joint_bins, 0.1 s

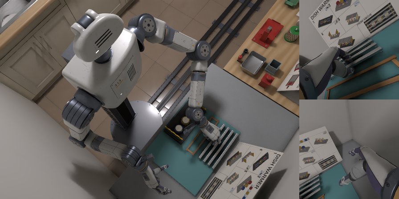R joints -16 13 -2 132 -7 -63 83, 471 -245 206, 57 42 -70, 58 -82 -2, 96, tips 15 -11 123, 23 104 125, 7 105 125, -10 40 66, -22 39 60. L joints 45 28 -90 85 -9 -51 93, 571 66 31, 25 -8 -96, -96 10 -26, 15, tips 15 -32 125, 23 -62 125, 7 -62 125, -10 -40 66, -22 -39 60. Torso joints 896. Base. Camera 510 -263 1421, -25 24 -94, 84 54 -9

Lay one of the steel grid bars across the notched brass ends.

128 128 128 128 128 128 128 255 128 128 128 128 128 128 128 128 128 128 128 128 128 128 128 128 128 128 128 128 128 128 41 128 128 128 128 128 128 128 128 128 128 128 128 128 128 128 128 128 128 128
